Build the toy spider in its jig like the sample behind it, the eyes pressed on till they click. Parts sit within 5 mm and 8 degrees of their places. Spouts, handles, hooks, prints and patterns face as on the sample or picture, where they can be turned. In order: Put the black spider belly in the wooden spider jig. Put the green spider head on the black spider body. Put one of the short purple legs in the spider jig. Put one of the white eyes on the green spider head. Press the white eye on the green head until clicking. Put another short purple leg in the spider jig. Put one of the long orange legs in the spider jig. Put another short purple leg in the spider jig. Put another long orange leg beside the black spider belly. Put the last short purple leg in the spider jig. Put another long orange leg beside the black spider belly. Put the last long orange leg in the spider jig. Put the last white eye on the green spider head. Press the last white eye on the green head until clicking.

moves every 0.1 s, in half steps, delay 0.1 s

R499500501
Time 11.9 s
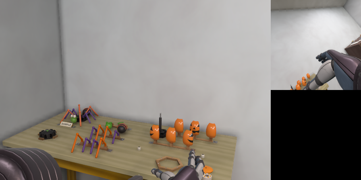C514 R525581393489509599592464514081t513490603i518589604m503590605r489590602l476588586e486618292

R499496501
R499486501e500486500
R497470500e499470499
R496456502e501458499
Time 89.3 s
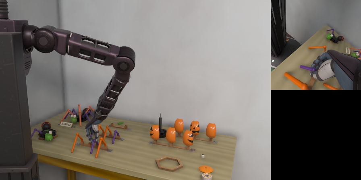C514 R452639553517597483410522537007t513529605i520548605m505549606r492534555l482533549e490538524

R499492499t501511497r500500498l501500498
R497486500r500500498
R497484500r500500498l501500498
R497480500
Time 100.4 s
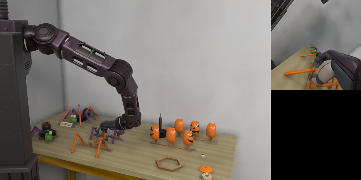C514 R462634546462590519416457535027t513519604i520559605m505559605r492533555l482532550e485548502

hold
Rt500502500i500498500m500499500
Rt500505500i500496500m500496500
Ri500496500
Rt500505500i500496500m500496500
Rt500504500i500496500m500496500
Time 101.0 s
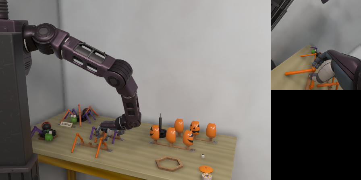C514 R462634546462590519416457535019t513524604i520555605m505555605r492533555l482532550e485548502

Rt500504500i500496500m500496500
Rt500504500i500496500m500496500
Rt500504500i500496500m500496500
Rt500504500i500495500m500496500
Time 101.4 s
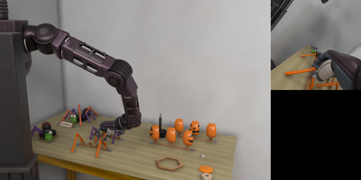C514 R462634546462590519416457535010t513528604i520551605m505551605r492533555l482532550e485548502

Rt500504500i500495500m500496500
Rt500501500i500499500m501500500
Rt500506498i499498499m500499499
Rt501511496i499496498m500497498r500500498l500500498
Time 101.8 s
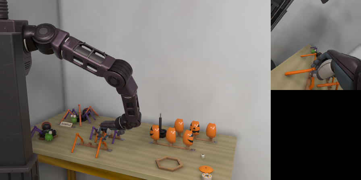C514 R462634546462590519416457535007t513529605i520549606m506549605r492533555l482532550e485548502

Ri499495498m499495498l501500498
Rt501510497i499494498m500494498r500500497
R497496500l501501498
R497490500m500495498r500500498
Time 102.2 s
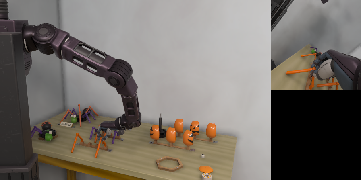C514 R462634546462590519416457535005t513531604i520549605m505548605r492533553l483533548e485548502

R497486500r500500498l500500498
R499482501
R500478500t501511496r500500498l500500498
R500474500
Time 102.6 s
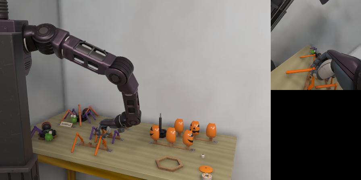C514 R462631546462590519416457535005t513531605i520548605m505548605r492533551l482533546e486545502

R497472500
R497472500r500501498l500501499
R497478500
hold
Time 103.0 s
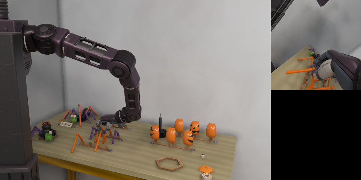C514 R462626546462591519416458535004t513531604i520548605m505548605r492534549l482534544e489539502

hold
hold
R483480507500498500500r500501499l500501499
R464462514500496500500
